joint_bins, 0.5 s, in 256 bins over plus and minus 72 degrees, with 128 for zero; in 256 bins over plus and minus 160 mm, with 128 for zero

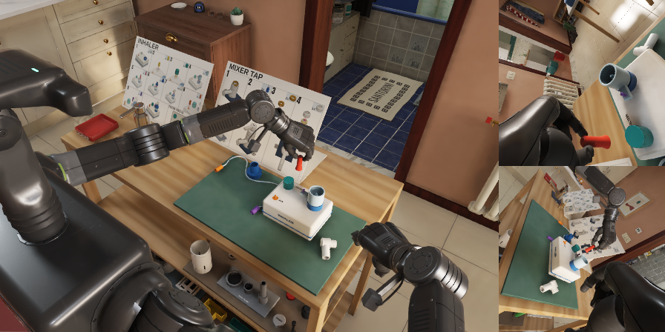R joints 39 88 -39 106 125 -47 -67, 433 -359 202, 34 11 -93, 39 88 25, 37, tips 15 11 125, 15 82 125, 7 43 74, -10 40 66, -22 39 60. L joints 74 1 -55 50 61 -61 -46, 660 -51 170, 39 9 -92, -24 97 0, 4, tips 15 -33 124, 16 -59 125, 6 -44 70, -10 -40 62, -21 -40 56. Torso joints 335. Base. Camera -96 -452 883, 59 46 -66, 61 -79 -1

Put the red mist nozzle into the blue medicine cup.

128 128 128 128 128 128 128 99 128 128 128 128 128 128 128 128 128 128 128 128 128 128 128 139 123 109 135 150 129 128 1 127 131 130 127 125 129 128 129 127 127 127 127 128 128 126 128 128 128 128
